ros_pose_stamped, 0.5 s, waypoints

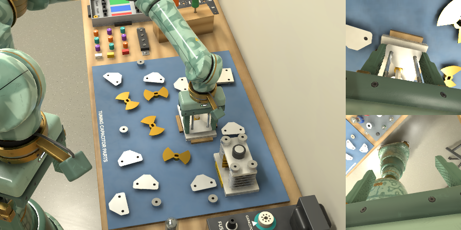R 385 -221 1308, 0 0 -100, 0 -100 0, 110. L 476 325 901, 0 0 -100, -88 -47 0, 61. Base. Camera 663 -512 1864, -20 65 -73, 95 30 0
right_pose: {position: {x: 0.3849, y: -0.2207, z: 1.3079}, orientation: {x: -1.000, y: 0.000, z: 0.002, w: 0.000}}
right_gripper: {position: 0.1100}
left_pose: {position: {x: 0.4759, y: 0.3254, z: 0.9012}, orientation: {x: 0.856, y: -0.516, z: 0.000, w: 0.001}}
left_gripper: {position: 0.0612}
base: {forward: 0.0000, left: 0.0000, turn_left: 0.000}

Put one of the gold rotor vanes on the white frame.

right_pose: {position: {x: 0.3851, y: -0.2206, z: 1.3079}, orientation: {x: -1.000, y: 0.000, z: 0.002, w: 0.000}}
left_pose: {position: {x: 0.4757, y: 0.3253, z: 0.9085}, orientation: {x: 0.856, y: -0.516, z: -0.001, w: 0.001}}
left_gripper: {position: 0.0762}
